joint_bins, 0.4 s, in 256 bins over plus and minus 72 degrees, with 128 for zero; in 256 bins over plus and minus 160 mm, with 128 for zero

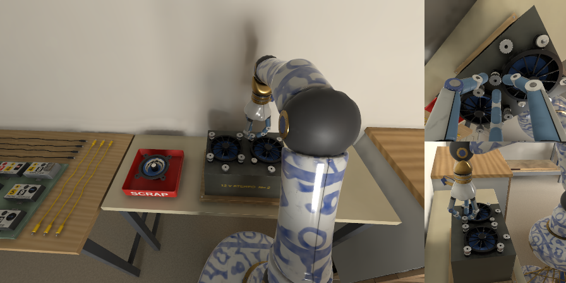R joints -10 22 -10 88 4 71 161, 536 25 224, 0 0 -100, -94 -33 0, 30, tips 0 -24 147, 18 14 147, -18 14 147. Torso joints 487. Base. Camera 20 155 711, 69 4 -73, 5 -100 0

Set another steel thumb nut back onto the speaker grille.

135 121 136 135 125 127 76 58 128 128 128 128 127 128 127 127 128 128 128 128 128
